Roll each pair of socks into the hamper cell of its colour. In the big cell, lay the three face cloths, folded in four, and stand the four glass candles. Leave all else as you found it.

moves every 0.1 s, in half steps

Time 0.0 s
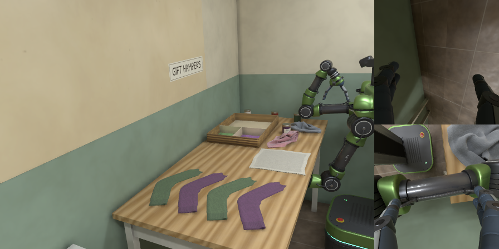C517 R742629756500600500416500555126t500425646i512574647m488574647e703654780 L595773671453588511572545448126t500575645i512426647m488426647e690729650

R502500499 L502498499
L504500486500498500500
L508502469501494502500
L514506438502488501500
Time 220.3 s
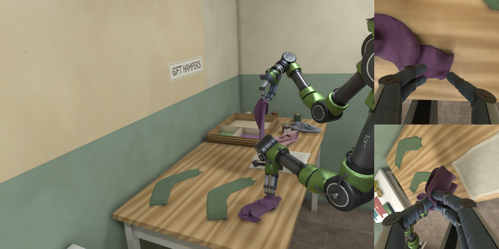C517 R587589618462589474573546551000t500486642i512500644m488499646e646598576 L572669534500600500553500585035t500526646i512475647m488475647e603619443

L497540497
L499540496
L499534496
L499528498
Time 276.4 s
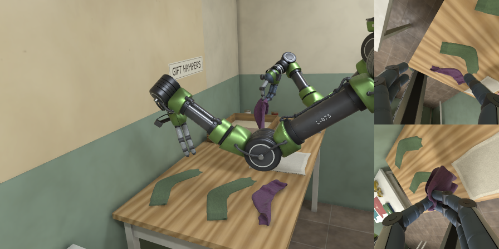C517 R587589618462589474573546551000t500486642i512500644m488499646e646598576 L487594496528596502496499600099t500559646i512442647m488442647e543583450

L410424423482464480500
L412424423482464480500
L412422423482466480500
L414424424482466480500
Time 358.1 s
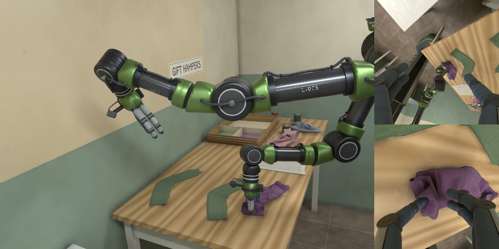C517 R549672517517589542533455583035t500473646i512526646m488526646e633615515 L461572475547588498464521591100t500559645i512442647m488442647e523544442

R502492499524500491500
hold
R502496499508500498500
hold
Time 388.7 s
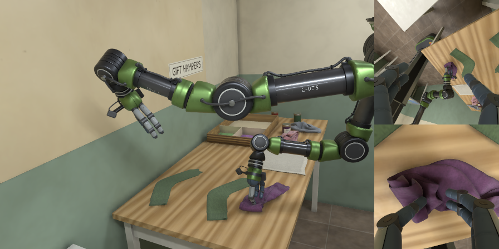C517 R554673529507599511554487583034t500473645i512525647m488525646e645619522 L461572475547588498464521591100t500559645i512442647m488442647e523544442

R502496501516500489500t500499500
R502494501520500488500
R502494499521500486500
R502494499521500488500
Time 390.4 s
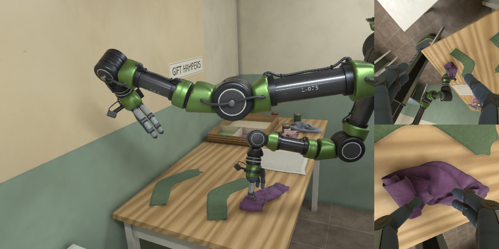C517 R556666531516596524552471581054t500464645i512535646m488535646e641618521 L461572475547588498464521591100t500559645i512442647m488442647e523544442

R496470487475500515500
R489478474480500512500
R483484467484500511500
R481490462490500507500
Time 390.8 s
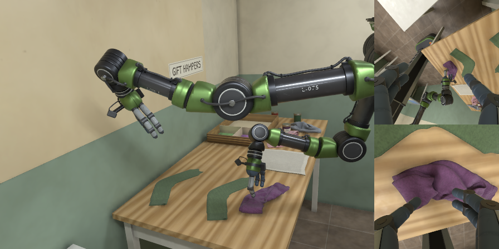C517 R554662528508599513553485583055t500463645i512535646m488535646e643619522 L462572475547588498464521591100t500559645i512442647m488442647e523544442

R478492460491500507500
R478492458491500505500
R478494460491500505500
R482494466493500504500
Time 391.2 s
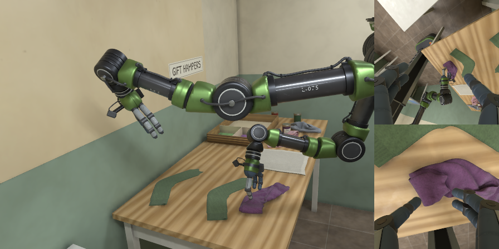C517 R550661522506600508554490584055t500463645i512535646m488535646e641618521 L461572475547588498464521591100t500559645i512442647m488442647e523544442

R488496472495500504500
R493496483497500503500
hold
hold
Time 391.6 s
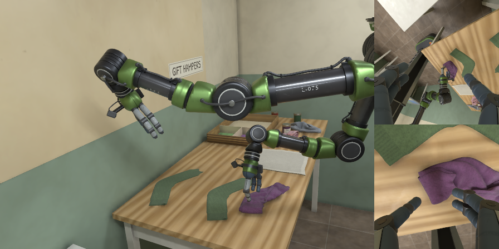C517 R548660518504600506554493584055t500463645i512535646m488535646e640618520 L461572475547588498464521591100t500559645i512442647m488442647e523544442

hold
hold
R501506498500498500500
R500516494502494499500
R497528488504490499500
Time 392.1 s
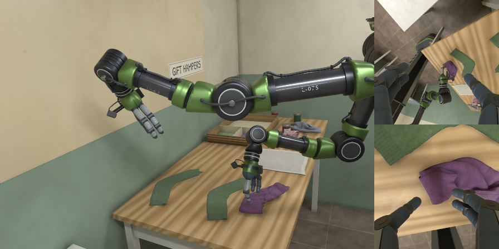C517 R548661518504600506553493584055t500463645i512535646m488535646e640618520 L461572475547588498464521591100t500559645i512442647m488442647e523544442

R494538485505486496500
R493542483507484496500
R493546483507482496500
R496548487506486498500
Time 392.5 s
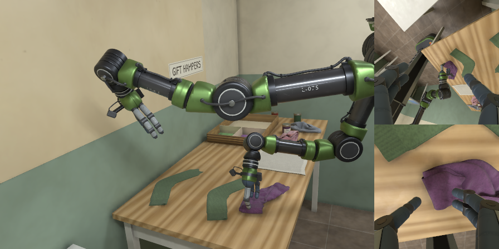C517 R546668515506599510546489588055t500463645i512535646m488535646e638617519 L461572475547588498464521591100t500559645i512442647m488442647e523544442

R497548490504490499500
R498542494
R501532498
R502520499
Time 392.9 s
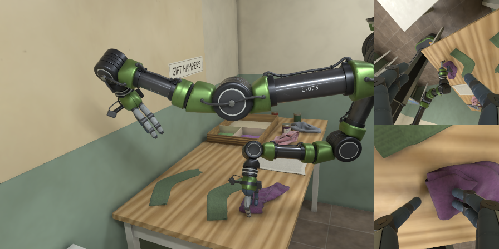C517 R545675514506599512542487590055t500463645i512535646m488535646e636617519 L461572475547588498464521591100t500559645i512442647m488442647e523544442

hold
hold
hold
hold
R503500503t500505500i500495500m500495500
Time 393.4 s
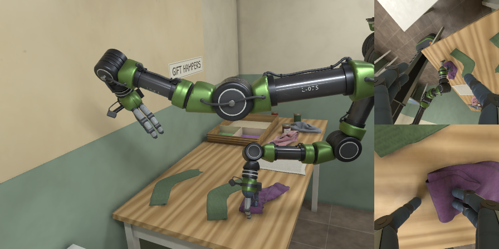C517 R545676514506599512542487590055t500464645i512535646m488535646e637617519 L461572475547588498464521591100t500559645i512442647m488442647e523544442

R504500505502500499500
R506500507504500499500t500505500i500495500m500495500
R506498507t500505500i500495500m500495500
R506500507504500499500t500505500i500495500m500495500
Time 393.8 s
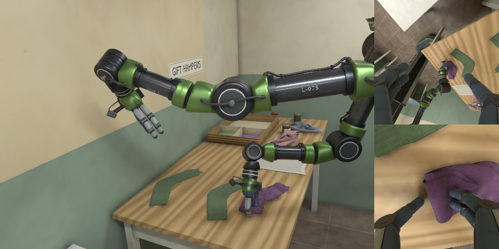C517 R546676515506599514542485590043t500470645i512530647m488529647e637617519 L461572475547588498464521591100t500559645i512442647m488442647e523544442

R506500507504500499500t500505500i500495500m500495500
R504500507505500496500t500505500i500495500m500495500
R504500507505500496500t500505500i500495500m500495500
R505500509507500496500t500505500i500495500m500495500
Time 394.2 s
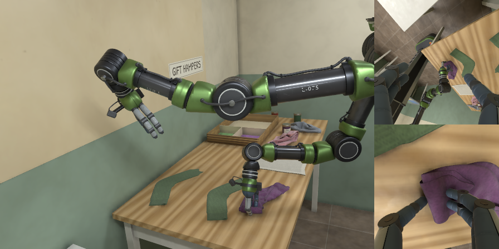C517 R546676516508598516541482589031t500476645i512524647m488524647e636617519 L461572475547588498464521591100t500559645i512442647m488442647e523544442

R507500509508500498500t500505500i500495500m500495500
R506500507508500498500t500505500i500495500m500495500
R506498507510500497500t500505500i500495500m500495500
R506498507509500495500t500505500i500495500m500495500
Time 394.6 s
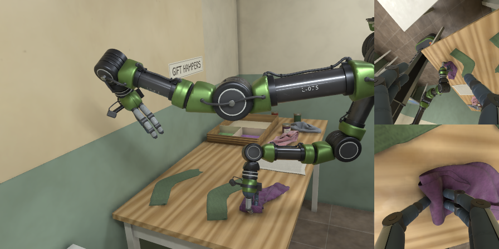C517 R547676517510597521541477588020t500482645i512519647m488519647e636617518 L461572475547588498464521591100t500559645i512442647m488442647e523544442

R504498507511500495500t500505500i500495500m500495500
R504500507513500494500t500505500i500495500m500495500
R504500505515500494500t500505500i500495500m500495500
R505500505t500505500i500495500m500495500
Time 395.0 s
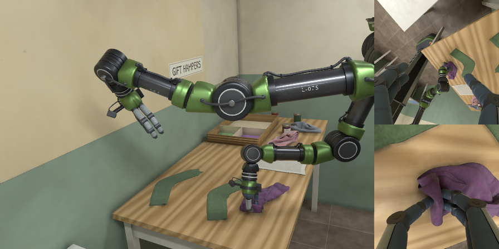C517 R547676518513595528540469586009t500487646i512514647m488514647e634616518 L461572475547588498464521591100t500559645i512442647m488442647e523544442

Rt500505500i500495500m500495500
Rt500506500i500494500m500494500
R502500501502500499500t500506500i500494500m500494500
Rt500502499i500493499m500493499
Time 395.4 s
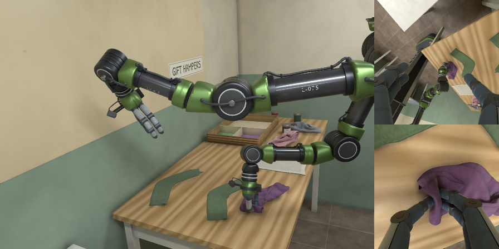C517 R548676518514595530540467586005t500489647i512511648m488511648e634616517 L461572475547588498464521591100t500559645i512442647m488442647e523544442

Ri500492499m500492499
R502500501t500506498i500496498m500495498
Rt500515494i500490495m500490495
Rt500522489i500485492m500484492
Rt500525486i500481491m500480490
hold
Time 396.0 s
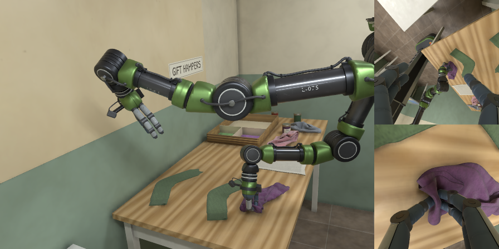C517 R548676519514594530540467586002t500491646i512509647m488510647e634616517 L461572475547588498464521591100t500559645i512442647m488442647e523544442

hold
Rm500481491
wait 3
R502500499498500501500
R502496501493500504500
R503490503485500506500
R504480505474502511500
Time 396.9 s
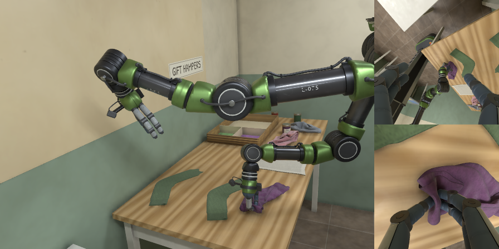C517 R548675519512596526540472587002t500491646i512509647m488510647e635616518 L461572475547588498464521591100t500559645i512442647m488442647e523544442

R504472505465504516500
R506468507460504520500
R504466507458504520500
R507468509458504520500
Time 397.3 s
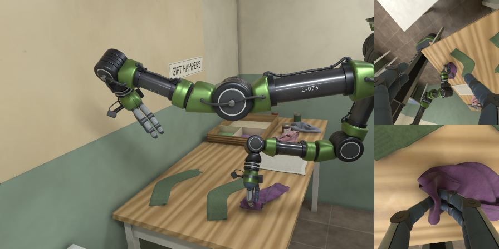C517 R548671519502600504544495590001t500491646i512509647m488509647e640618521 L461572475547588498464521591100t500559645i512442647m488442647e523544442

R505470511458506522500
R508474512458506522500
R509476516458508522500
R509478516458508522500
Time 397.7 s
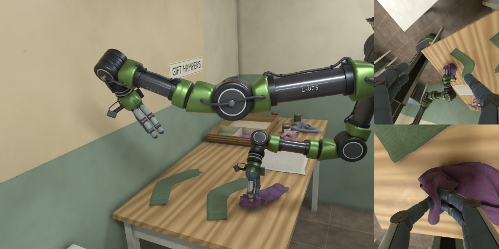C517 R548667520490598482546521586001t500491646i512509647m488509647e645619523 L461572475547588498464521591100t500559645i512442647m488442647e523544442

R509482518458508522500
R510484520459510524500
R513488523461510523500
R516492529461512523500
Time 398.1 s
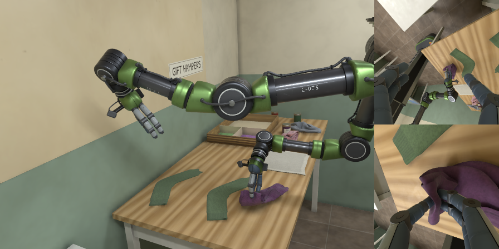C517 R549664523477589462546545576001t500491646i512509647m488509647e650620524 L461572475547588498464521591100t500559645i512442647m488442647e523544442

R517496533461514525500
R520500534461514525500
R520502534465516524500
R519510532474516518500
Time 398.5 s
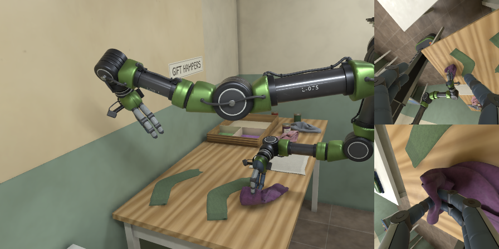C517 R552664528462576447544565562000t500491646i512509647m488509647e655621525 L462572475547588498464521591100t500559645i512442647m488442647e523544442

R518520528484516511500t500523488
R517528524495516504500
R516530520502516499500
R510528512512512490500
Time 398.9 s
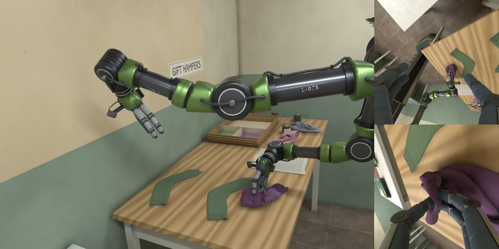C517 R554668532455573448548568555000t500492646i512509647m488509647e658621524 L462572475547588498464521591100t500559645i512442647m488442647e523544442

R505526505522508481500
R500520500525506478500
R499516498524504481500
hold
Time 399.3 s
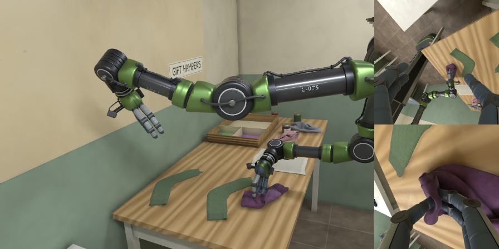C517 R554672532462583459556556561000t500492645i512509647m488509647e659622523 L462572475547588498464521591100t500559645i512442647m488442647e523544442

R501504498509502493500
R502500499
hold
hold
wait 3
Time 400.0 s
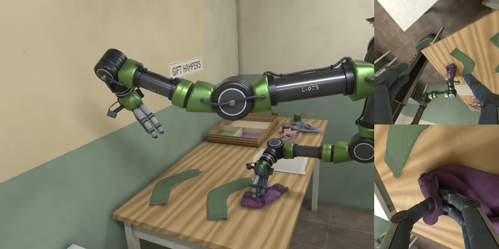C517 R554672532464585461558553562000t500492645i512509647m488509647e659622522 L462572475547588498464521591100t500559645i512442647m488442647e523544442

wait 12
R502500499505498495500
R502500499512498490500
R499500498520500482500
R499500496525500476500
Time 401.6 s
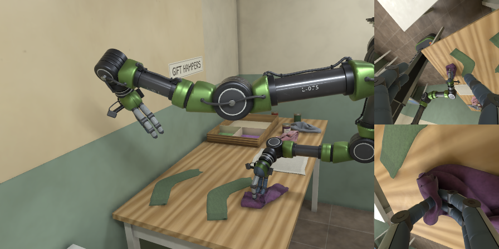C517 R554673532468588465560547565000t500492645i512509647m488509647e659622522 L462572475547588498464521591100t500559645i512442647m488442647e523544442

R499500496530500473500
R499500498532500472500
R499500498534500472500
R499500498532500472500
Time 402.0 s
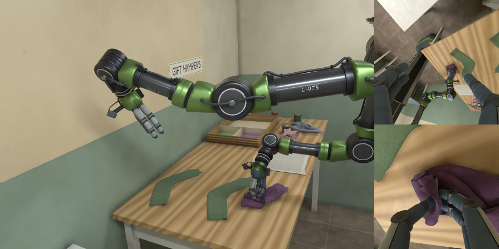C517 R554673532482596480565526571000t500492645i512509647m488509647e656621522 L462572475547588498464521591100t500559645i512442647m488442647e523544442

R499500498528500475500
R499500498521500480500
R500500500515500487500
hold
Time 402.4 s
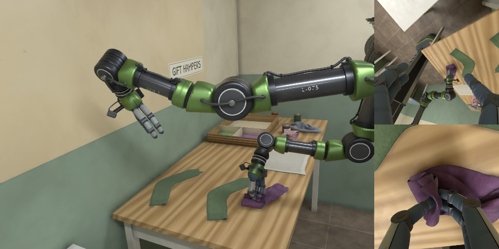C517 R554673532494600493567509573000t500492645i512509647m488509647e652621522 L461572475547588498464521591100t500559645i512442647m488442647e523544442

hold
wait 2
Ri500482491
Rt500512493i500490494m500490495
Rt500494498i500506498m500506498
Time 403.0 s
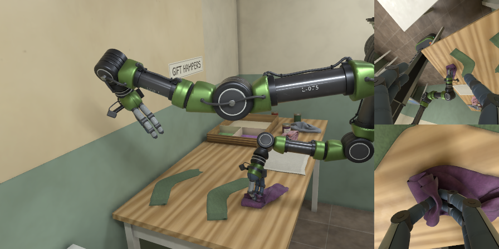C517 R554673532495600495567507573000t500492645i512510647m488509647e652621522 L462572475547588498464521591100t500559645i512442647m488442647e523544442

Rt500481500i500516499m500517499
Rt500479501i500518500m500518500
R502500499t500480501m500515500
Rt500487500i500506500m500506500
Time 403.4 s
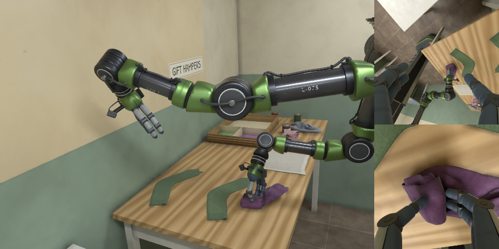C517 R554674532495600495567507573037t500472645i512526647m488526646e652621522 L461572475547588498464521591100t500559645i512442647m488442647e523544442

Rt500491500
Rt500499500
Rt500504500
Rt500506500
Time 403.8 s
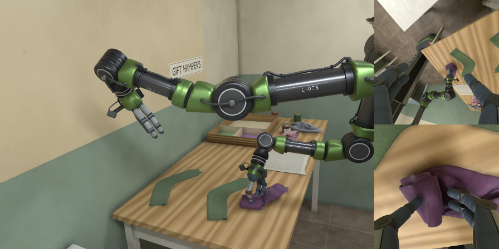C517 R554674532495600495567507573044t500467645i512528646m488528646e652621522 L461572475547588498464521591100t500559645i512442647m488442647e523544442

hold
hold
R504498501501502498500
R505498503505502495500
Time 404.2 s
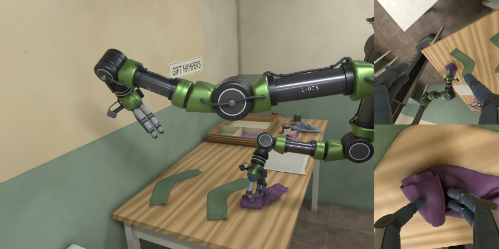C517 R554674532496600495568506573040t500471645i512528646m488528646e652621522 L461572475547588498464521591100t500559645i512442647m488442647e523544442

R505498505510500491500
R505496505511500489500
R505496505513500488500
R507498504512500490500
